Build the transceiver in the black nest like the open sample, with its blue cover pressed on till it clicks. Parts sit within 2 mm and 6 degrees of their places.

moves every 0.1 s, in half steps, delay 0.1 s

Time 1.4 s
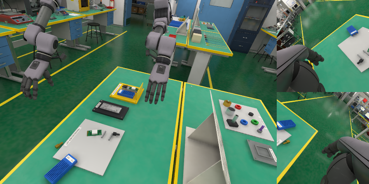C534 R405616404500600500471500404096t515488623i526605624m505606625r484606622l460602603e404509483 L531603398500600500529500596096t515512623i526395624m505394625r484394622l460398603e544538500

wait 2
R500500498498500500500
R497500494494502501500
R495500493492502501500
R493498489488502501500
R492496485484504502500
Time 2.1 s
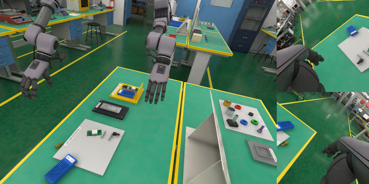C534 R404616403499600497471497404096t515488623i526605624m505606625r484606622l460602603e404510484 L531603398500600500529500596096t515512623i526395624m505394625r484394622l460398603e544538500

R492496485482504500500
R494492481478502499500e503514512
R494490481476502499500e504516514
R497488478473500497500e506522519
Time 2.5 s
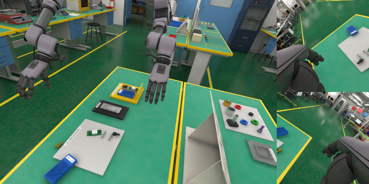C534 R402615399499599484469484406096t515488623i526605624m505606625r484606622l460602603e404513486 L531603398500600500529500596096t515512623i526395624m505394625r484394622l460398603e544538500

R502488482473498495500e507524523
R502484484471496492500e507526525
R508480485470492490500e507526527
R513482492474488487500e508528529
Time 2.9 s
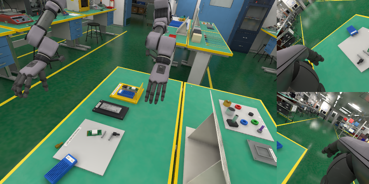C534 R402612394503593464469467411096t515488623i526605624m505606625r484606622l460602603e406517491 L531603398500600500529500596096t515512623i526395624m505394625r484394622l460398603e544538500

R518484498476484483500e508528531
R523484505479480480500e508530533
R524488515487478479500e510530535
R523490525493478479500e511528537
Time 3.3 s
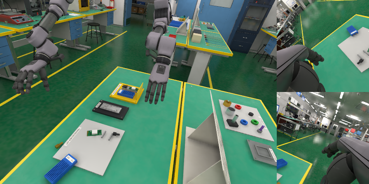C534 R407608393518584450475454415096t515488623i526605624m505606625r484606622l460602603e407523497 L531603398500600500529500596096t515512623i526395624m505394625r484394622l460398603e544538500

R523496536501476478500e511528539
R520502544509476479500
R514508551518480482500
R505512558526484485500
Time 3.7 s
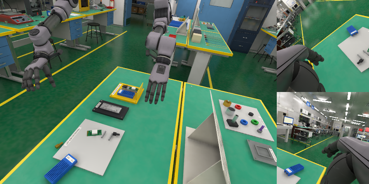C534 R413607400540580455483458411096t515488623i526605624m505606625r484606622l460602603e410529505 L531603398500600500529500596096t515512623i526395624m505394625r484394622l460398603e544538500

R496514565535488486500
R484516570541494489500
R473516572544502495500
R462514571546512500500
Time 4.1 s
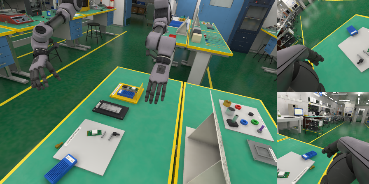C534 R413610414552583478488482402096t515488623i526605624m505606625r484606622l460602603e412534514 L531603398500600500529500596096t515512623i526395624m505394625r484394622l460398603e544538500

R453510574549520506500
R447504573548528510500
R438496572544536513500
R434488569538540517500
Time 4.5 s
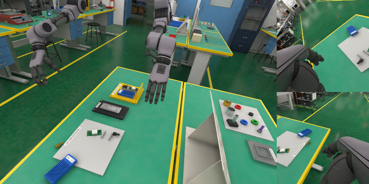C534 R403612431548587501475515404096t515488623i526605624m505606625r484606622l460602603e415538524 L531603398500600500529500596096t515512623i526395624m505394625r484394622l460398603e544538500

R430482567535546520500
R429474563531550522500
R427466561525554525500
R431460559520554528500
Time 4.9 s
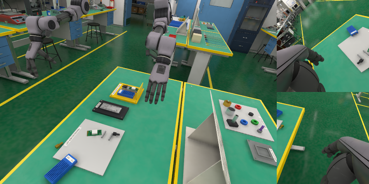C534 R388608446539592509442532425096t515488623i526605624m505606625r484606622l460602603e417540532 L531603398500600500529500596096t515512623i526395624m505394625r484394622l460398603e544538500

R438458556513550527500
R444456553509548527500
R446454549505548528500
R455454544501542524500
